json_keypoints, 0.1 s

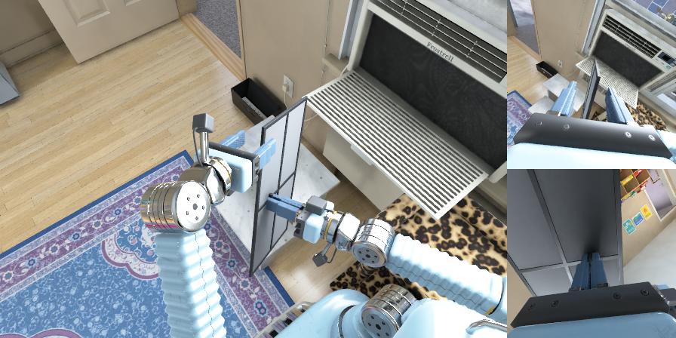R 395 -93 923, 90 41 -15, -31 84 45, 7. L 445 -88 1103, 33 -83 -45, -88 -45 17, 55. Camera 138 113 1635, 43 -27 -86, -60 -80 -5
{"right": {"points": [286.8, -142.1, 941.2, 398.7, -103.9, 916.5, 390.4, -81.3, 928.8]}, "left": {"points": [404.8, 11.9, 1157.1, 412.2, -104.3, 1109.8, 477.7, -70.9, 1096.9]}}

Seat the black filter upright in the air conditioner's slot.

{"right": {"points": [296.7, -159.2, 950.6, 412.4, -128.5, 937.2, 407.2, -111.6, 946.8]}, "left": {"points": [386.6, 57.7, 1174.5, 394.0, -58.5, 1127.1, 459.5, -25.1, 1114.2]}}
